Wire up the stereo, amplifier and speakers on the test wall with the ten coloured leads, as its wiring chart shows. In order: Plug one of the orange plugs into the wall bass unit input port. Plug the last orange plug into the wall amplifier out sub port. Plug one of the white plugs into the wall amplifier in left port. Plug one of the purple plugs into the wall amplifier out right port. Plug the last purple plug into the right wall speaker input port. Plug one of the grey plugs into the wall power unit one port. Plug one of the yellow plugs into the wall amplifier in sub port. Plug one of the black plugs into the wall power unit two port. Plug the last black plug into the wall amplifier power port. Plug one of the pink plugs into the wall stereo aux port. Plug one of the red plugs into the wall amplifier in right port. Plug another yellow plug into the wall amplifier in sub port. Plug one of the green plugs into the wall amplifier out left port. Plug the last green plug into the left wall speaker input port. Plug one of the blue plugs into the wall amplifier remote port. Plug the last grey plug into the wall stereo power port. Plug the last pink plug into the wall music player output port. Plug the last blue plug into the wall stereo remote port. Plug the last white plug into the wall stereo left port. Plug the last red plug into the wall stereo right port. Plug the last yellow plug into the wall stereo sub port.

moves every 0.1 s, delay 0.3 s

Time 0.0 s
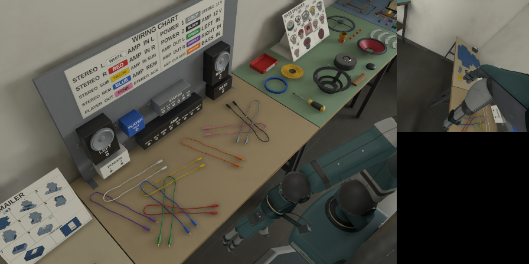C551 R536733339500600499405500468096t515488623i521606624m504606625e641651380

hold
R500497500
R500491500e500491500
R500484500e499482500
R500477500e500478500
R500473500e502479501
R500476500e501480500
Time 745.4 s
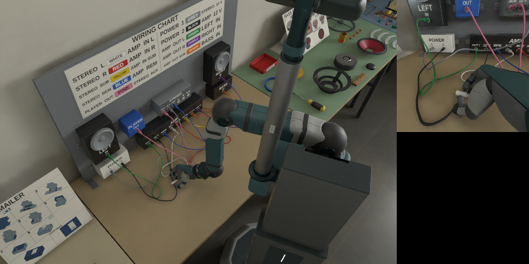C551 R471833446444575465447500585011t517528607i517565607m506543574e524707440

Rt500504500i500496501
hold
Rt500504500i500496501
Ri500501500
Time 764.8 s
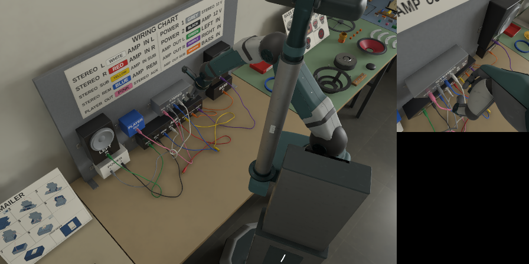C551 R486767511442577472527550582010t517529607i517565608m507544574e559654457

R498511474512476497500
R498511474513476497500
R499510475513476498500
R498510474513477498500
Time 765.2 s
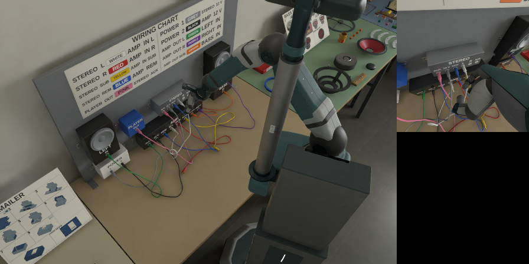C551 R485772500456584468496534594010t517529607i517565608m507544574e558653453

R498511474513477497500
R498511473514477497500
R499510474514477498500
R499511473515477498500
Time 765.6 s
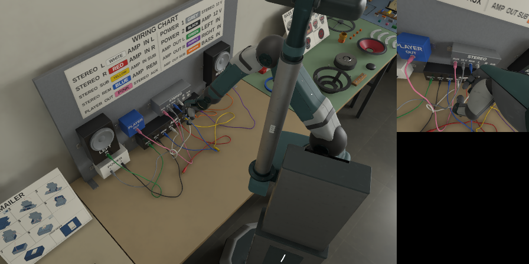C551 R485777490471592472462516591010t517529607i517565608m507544574e556653450

R499511473515478498500
R499513474515478498500
R499520475514479498500
R499529477512482498500
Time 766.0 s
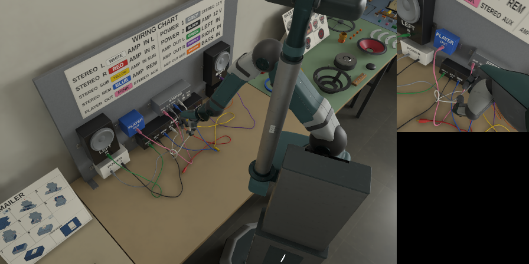C551 R485782479483597485433499574010t517529607i517565608m507544574e552654447

R499539486507489499500
R500546494503496500500
R500545498
R500541499
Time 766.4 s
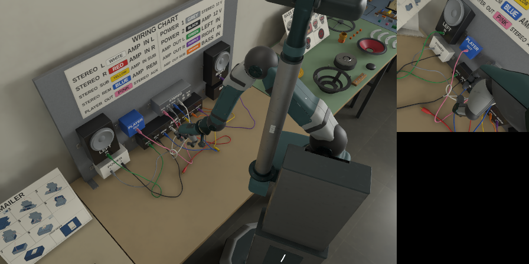C551 R486791470488599502413489548010t517529607i517565608m507544574e546659444

R500535500
R501530500
R501525500
R500520500
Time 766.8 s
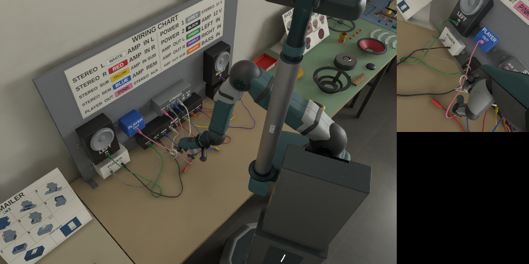C551 R485810468489599504411488544010t517529607i517565608m507544574e536676448

R500514500
R501509500
R500504500
R500502500
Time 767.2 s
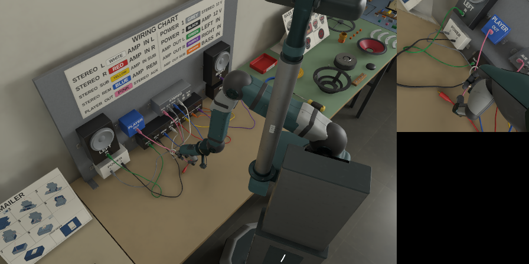C551 R485822468488599504411488545010t517529607i517565608m507544574e532686450

hold
hold
hold
R499504497503496499500
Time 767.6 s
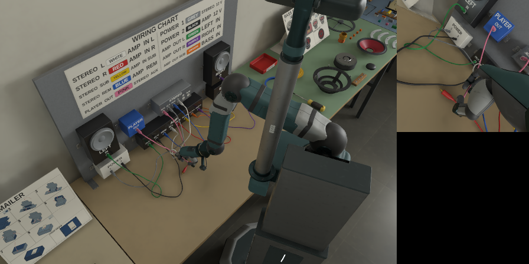C551 R485824468488599504411488545010t517529607i517565608m507544574e532689450

R498508495506492498500
R498509494507490497500
R497510494508490497500
R498513494506491498500
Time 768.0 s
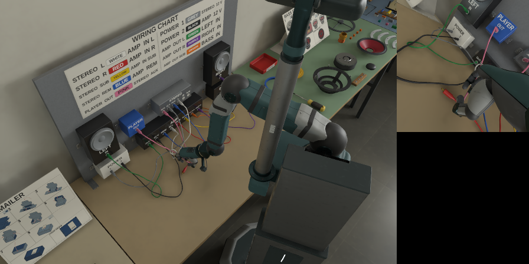C551 R485826468489599507409487541010t517529607i517565608m507544574e531690450

R499515496504494498500
R500514498502497499500
R500511499
R500506499
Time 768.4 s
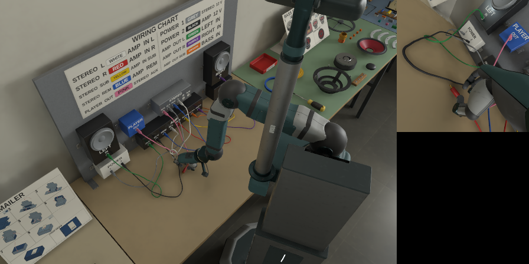C551 R484831466492598515404488527010t517529607i517565608m507544574e529694449

Rt500499500
hold
Rt501504501i501495500
Rt501504501
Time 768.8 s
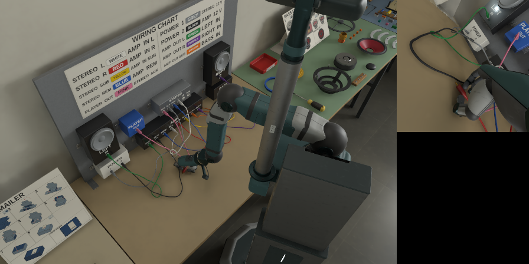C551 R484834465492598516404488525010t517529606i517565608m507544574e528698448

Ri501495500
Rt500502500i500495500
Ri500495500
Rt500502501i500497500
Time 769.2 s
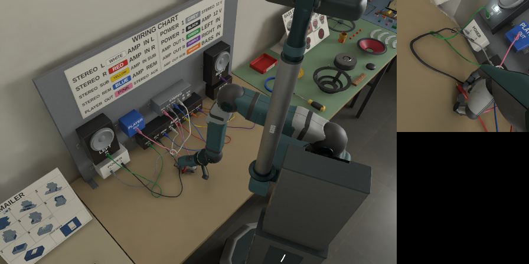C551 R484835465492598516404488525005t517532606i518561608m507544574e528698448

Rt501500500i501498499
Rt501501500i501497499m500500498
Rm500500497
R501501500496504501500m500500497
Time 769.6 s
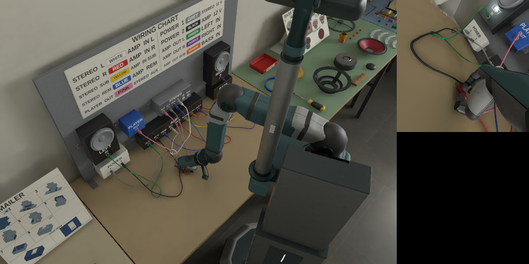C551 R484835465492598516404488525002t517534606i518558608m507544574e528699448

R501501501492508501500m500500497
R501501501491510501500
R500501500491511502500
R501501500491511503500
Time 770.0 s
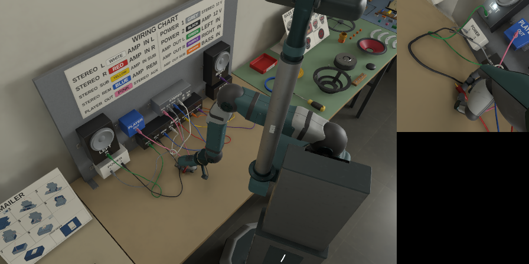C551 R484835465492599513405488529001t518534606i519557608m507544571e528698448

R501501501491512503500
R501501501490512503500
R501501500491511503500
R501501500491511504500
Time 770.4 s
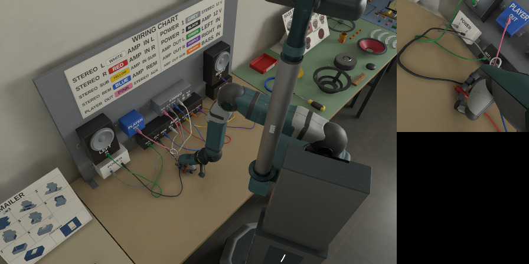C551 R484835465489599501411490545001t518534606i519557608m507544569e529698449

R501501500491512504500
R501501500491511505500
R501501500492511505500
R501501500492511505500
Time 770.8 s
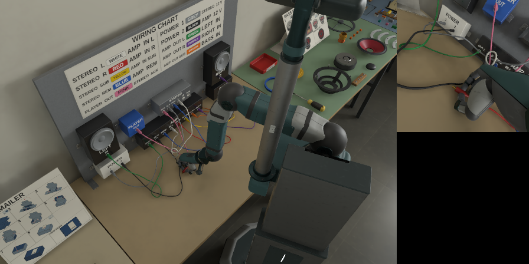C551 R484835465483598489421493561001t518534606i519557608m507544569e529699450

R501501500492511506500
R501501500493510506500
R501501500493510506500
R501501500493510507500
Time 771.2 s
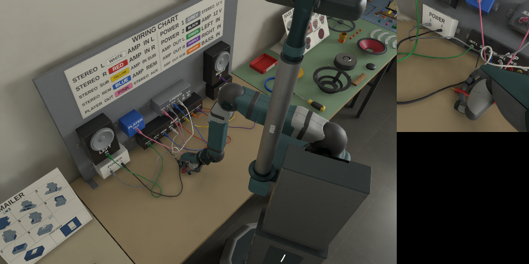C551 R484835464474595481433496574001t518534606i519557608m507544569e529700451

R501501500493509507500
R501501500493509507500
R501501500494508507500
R501501500497505505500
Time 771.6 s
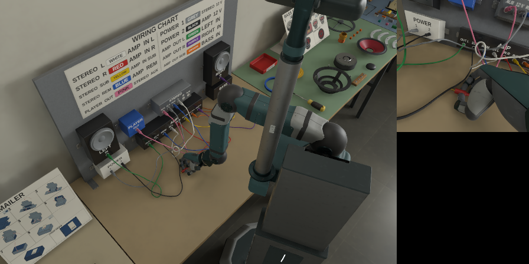C551 R483835464461589476444498583001t518534606i519557608m507544569e529702451

hold
hold
Rt500503499i500496498
Rt501506497i501493496m500500499
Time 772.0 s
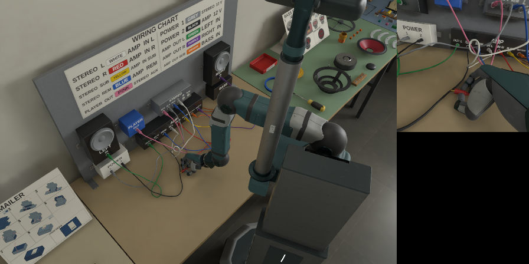C551 R483835464452584474452499588001t518534606i519557608m507544569e529704451

R501498500t501510495i502489494m500500498
R501496500t501512494i502489493m500500497
R500493500t501508496i501492496m500500497
R500490500t500506498i498495498m500500497
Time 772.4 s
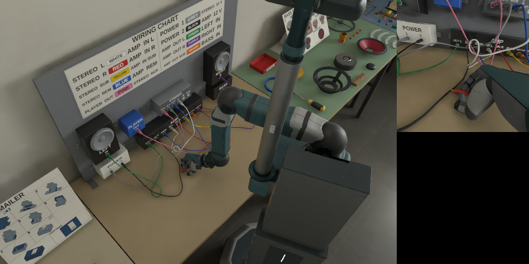C551 R483835464452584474452500588001t518534606i519556608m507544569e529705452

R500486500m500500497
R500484500
R499483500t501506497i501494497m500501498
R500484499
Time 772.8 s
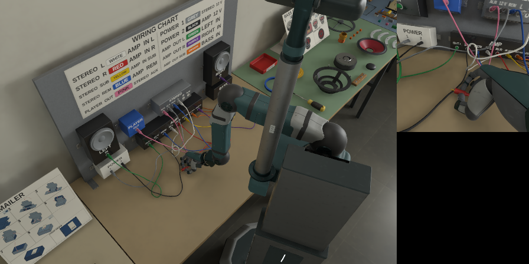C551 R483831464452584474452500588000t517534607i520555608m507544565e529702451

R500487499
R500491500
R500496500
hold
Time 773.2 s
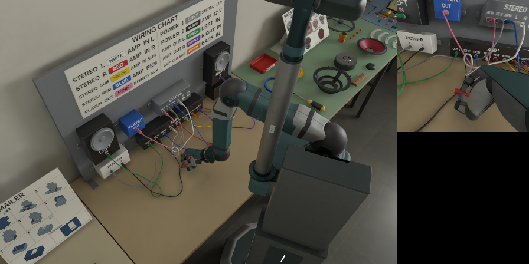C551 R483824464452584474452500588001t517534607i519555608m507545563e530695451

hold
hold
R500499500
hold
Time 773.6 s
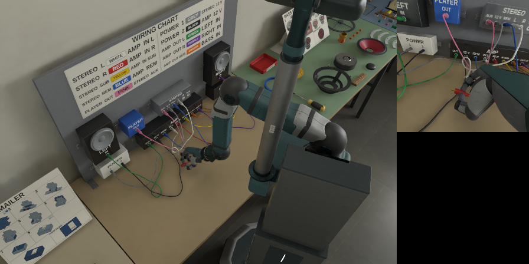C551 R483823464452584474452500588001t517534607i519555608m507545563e531693451

R501498500499501500500
R505490499498502500500
R510480499497503499500
R514471499495505499500
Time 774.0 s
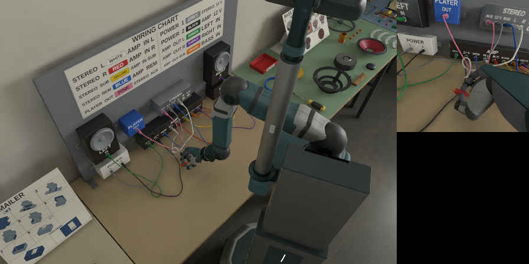C551 R483822464452584474452500588001t517534607i519555608m507545563e531692451

R516466499494507499500
R519459499493508499500t501507497
R521454499491509498500t501508496i501492496
R521454505489513498500t501509495i501491495
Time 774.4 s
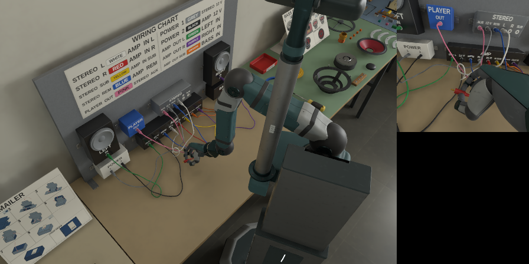C551 R488812464451583472458506591001t517534607i519555608m507545563e534684450

R520460514487516498500t501510495i501490495
R514471524486519497500t502511494i502490494
R509482532485522497500t502512494i503489493
R506487535485523498500
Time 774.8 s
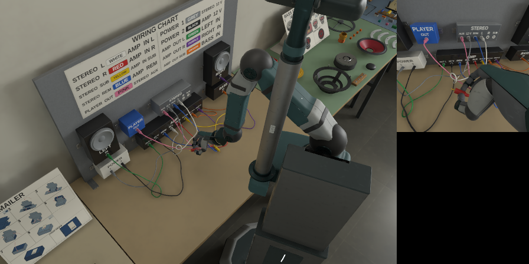C551 R497793465447579469474520595001t517534606i519555608m507545563e545663448

R506488536486523498500
R507488537487523498500
R507488537487523498500
R507488537487523497500
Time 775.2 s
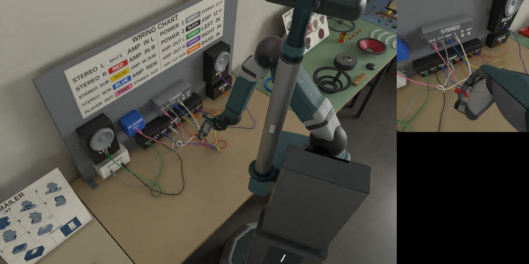C551 R500785478440574471506541591000t518535606i519555608m507545563e555653449

R507488537488523497500
R507488537488523498500
R505489537489523497500
R499495537491519497500
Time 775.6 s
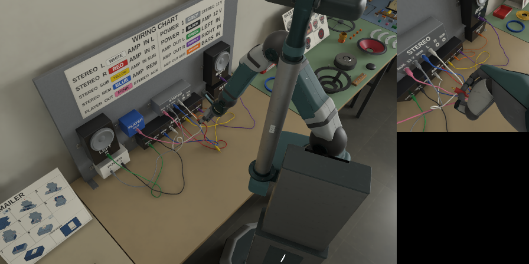C551 R502780494433571479538557573000t518535606i519555608m507545563e561650453

R492503537493515498500
R485511533496509499500
R480516527
R480515522
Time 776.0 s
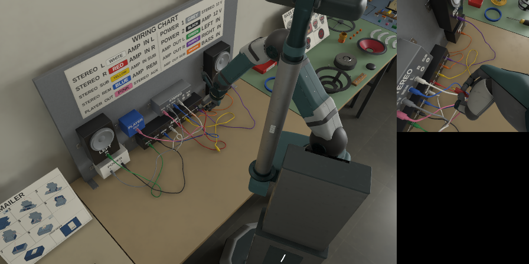C551 R502776510430571490559565548000t518535606i519555608m507545563e563652457

R482512519
R485509516
R488506513
R491503509t500510495i502490494
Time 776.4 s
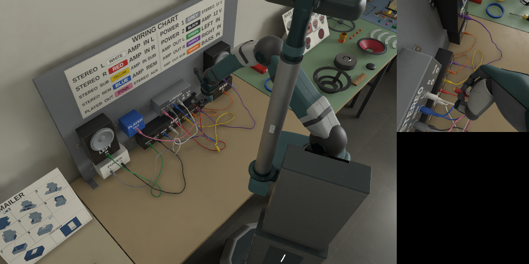C551 R494783522431571491562566543000t518535606i519555608m507545563e557663465

R494501506t500509496i502491495
R497500504t499505498i501494497
R499500502
Rt500506497
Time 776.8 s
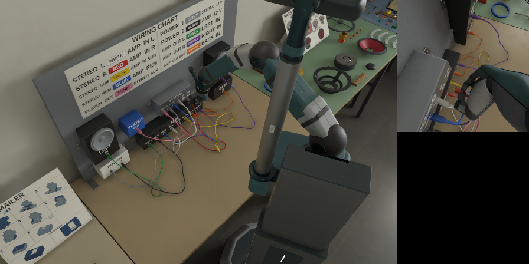C551 R489785527430571491562566543000t518535606i519555608m507545563e554670468

hold
hold
hold
R499500502500496499500
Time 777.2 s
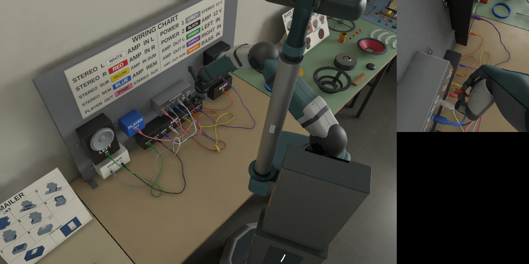C551 R488785528430571492562566543001t517534607i519555608m507545563e554671469

R497499504501493498500
R497500504
R496500504
R497500503
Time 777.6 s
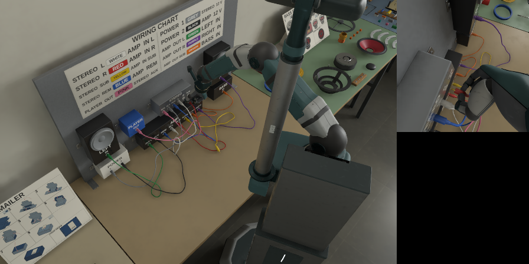C551 R488785528431572489561565546001t517534607i519555608m507545563e554671469

R497499503
R497499503
R498500502
hold
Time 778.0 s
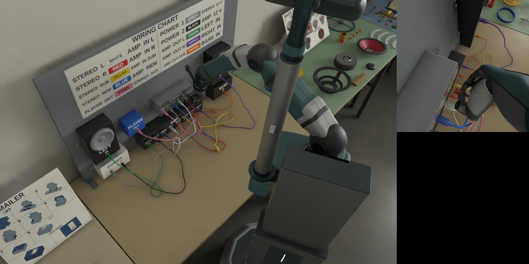C551 R486785530432572488560564548001t517534607i519555608m507545563e553673470

Rt502508496i502492495
Rt502509496i502491495
Rt502510495i502490494
Rt502512494i501489493
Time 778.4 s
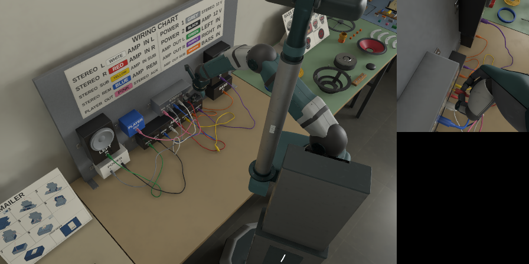C551 R486785530432572488560564547001t516534607i519555608m507545563e553674470

R500499500
R501499498500499500500i500488492
R503500496i497490493
R505500496
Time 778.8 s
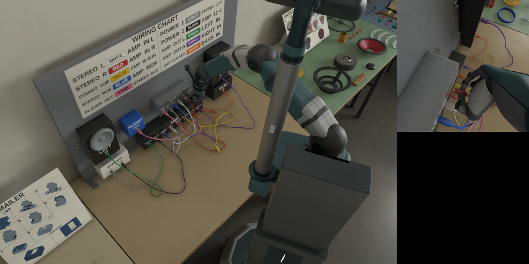C551 R486785530432572488560564547000t516535607i523555608m507545563e553674470

R505500496
R503499497
Rt504512494i499489493
R501500499
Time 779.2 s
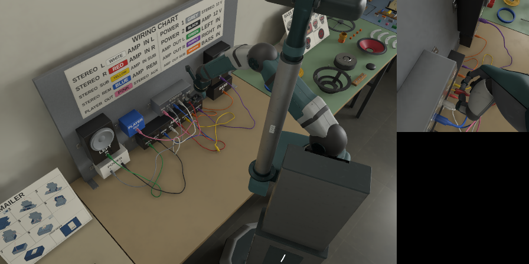C551 R487785529432573487560564548000t515535606i522554608m507545563e553673469

hold
Rt504510495i500491494
Rt503507497i499494496
Rt502506498i499495497
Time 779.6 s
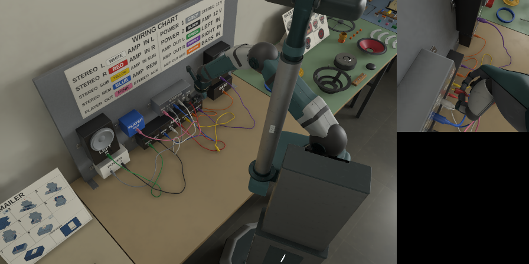C551 R488785528432573487560564548000t516535606i521554608m507545563e554672469

hold
hold
hold
hold
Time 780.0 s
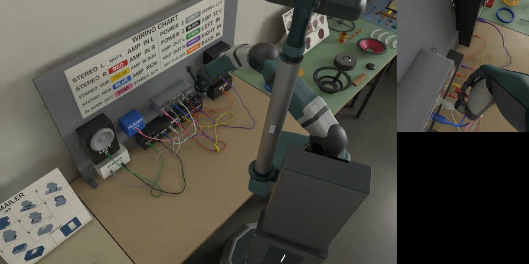C551 R488785528432573487560564548001t518535607i519555608m507545563e554672469

R498500501502497501500
R497501502504494502500
R497501502503496501500
R497500502
R497500503
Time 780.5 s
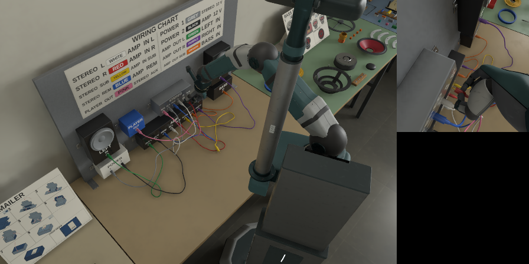C551 R487785528432572487558564551001t518534607i519555608m507545563e554672469

R498499503
R498498503
R498498504
Rt501506497i501493496
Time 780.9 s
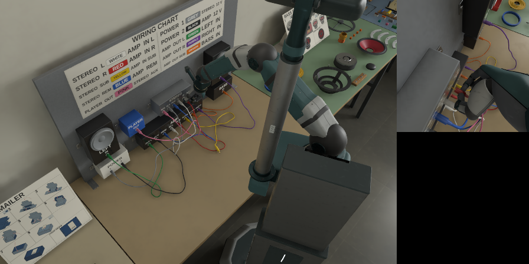C551 R486786529432572486556563554001t518534607i519555609m507545563e553673469

R499499502t502507496i502492495
Rt502509495i502491494
Rt502510495i502490494
Rt502511495i502489493
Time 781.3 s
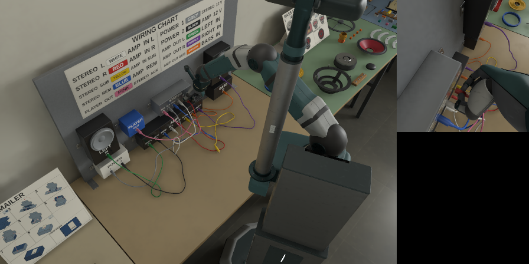C551 R485785530432572487556563554000t517535607i519555609m507545563e553674470

Rt502512494i503488492
Rt502513493i503486491
Rt503520488i505481486
R498499501t503521487i505480485
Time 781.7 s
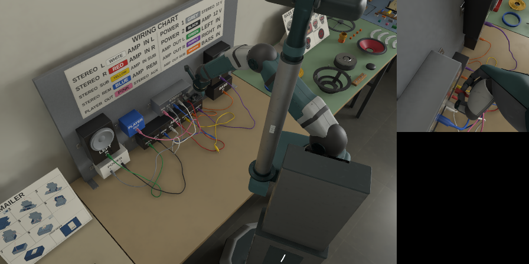C551 R485785530432572487556563554000t518535606i519555608m507545563e553674470

R497498502
R495497504
R495497505
R495498506
R494498506
R493499506
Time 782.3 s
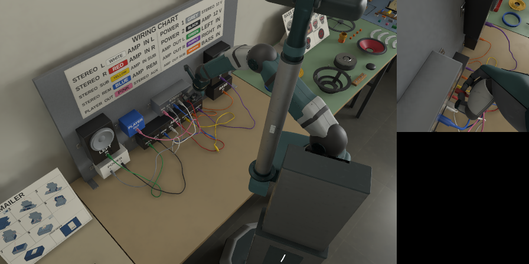C551 R485785531432572486556563553000t517536606i518556609m507545563e553674470

R493499505
R493498504
R494497503
R494496504
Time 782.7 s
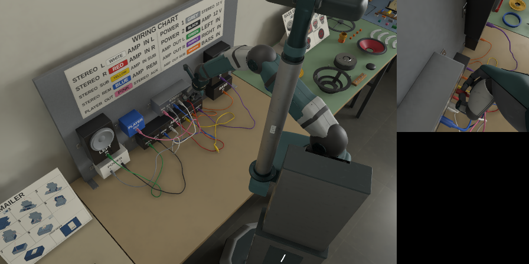C551 R484785532432572486556563553000t516536606i518556609m507545563e553675470

R495496505
R495497505
hold
hold
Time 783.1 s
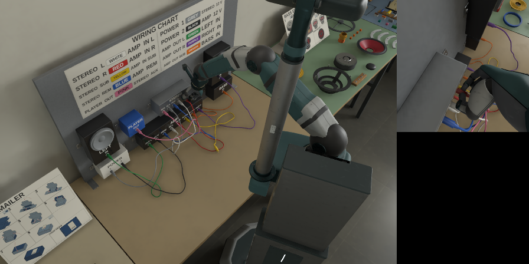C551 R483785532432572486557563553000t515536606i518556609m507545563e552676470

R498498502t505519488i505480485
R500499500t504517490i504482487
R501499499t504515491i504483488
R501499499t503514492i503485490
Rt503513492
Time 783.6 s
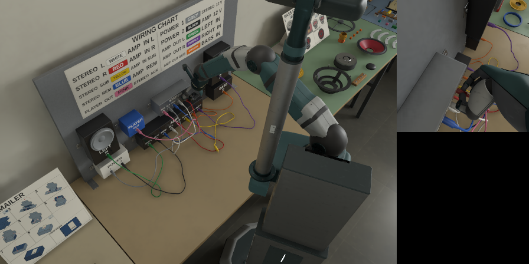C551 R483785532432572487556563553000t516536606i518556609m507545563e552676470

R500499500t502510494i502489493
Rt500504498i500496498
Rt500499500i500501500
Rt500497501i500503500
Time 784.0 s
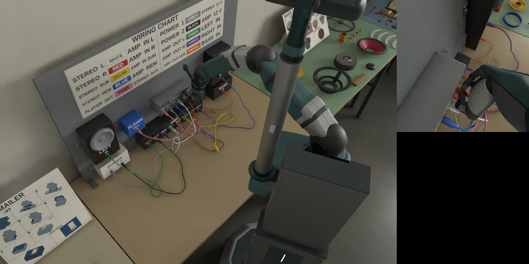C551 R484785532432572487556563553000t517536606i519556609m507545563e553675470

Rt500495501i499505500
Rt500491501i498510499m500499505
R500500500t501495500i499508499m500499506
Rt501498499i500504499m500500506
